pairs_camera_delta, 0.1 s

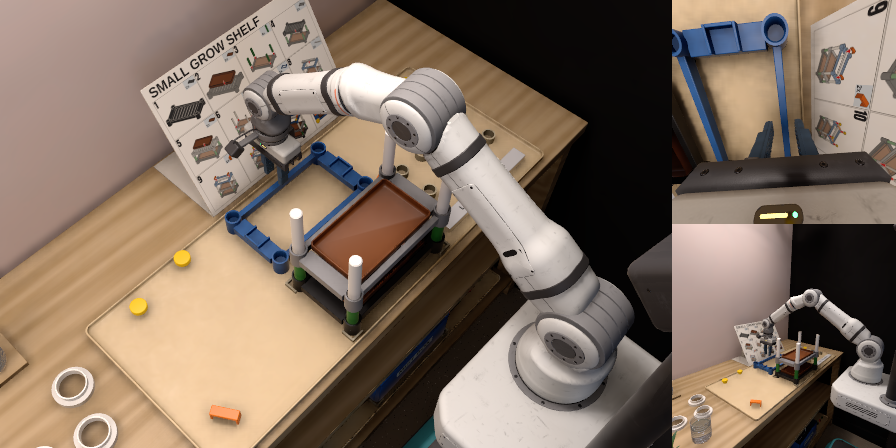R -121 -104 1523, 0 56 83, -73 -57 38, 30. Base. Camera 1286, 0 -55 -83

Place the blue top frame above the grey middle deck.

position x=+1 y=+4 z=+8
